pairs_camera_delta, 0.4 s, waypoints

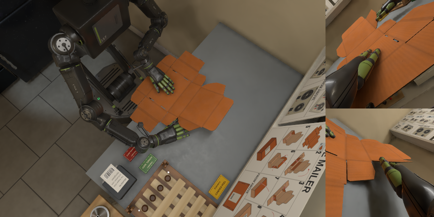R 65 128 1214, 43 8 90, 80 -49 -34, 28, tips 56 104 74, 24 139 102, 5 154 102, -17 145 97, -40 121 88. L -27 -132 1340, 17 49 86, -70 -55 45, 35, tips 56 -104 75, 26 -148 91, 3 -160 94, -19 -150 91, -40 -124 84. Base. Camera 1982, 3 -32 -95

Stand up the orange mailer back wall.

R: position x=-27 y=-15 z=-37 rotation rx=-0.6 ry=-4.8 rz=-9.7 grip=+3 thumb thumb_x=+0 thumb_y=+0 thumb_z=+0 index index_x=+6 index_y=+6 index_z=-9 middle middle_x=+0 middle_y=+0 middle_z=-1 ring ring_x=+0 ring_y=-1 ring_z=+0 little little_x=+0 little_y=+2 little_z=-2 | L: position x=-3 y=+1 z=+16 rotation rx=+2.9 ry=-2.5 rz=+1.6 grip=-17 thumb thumb_x=+0 thumb_y=+0 thumb_z=+0 index index_x=+2 index_y=+11 index_z=+13 middle middle_x=+2 middle_y=+14 middle_z=+15 ring ring_x=+3 ring_y=+11 ring_z=+13 little little_x=+0 little_y=+2 little_z=+3 | base forward=+0 left=+0 turn_left=+0.0
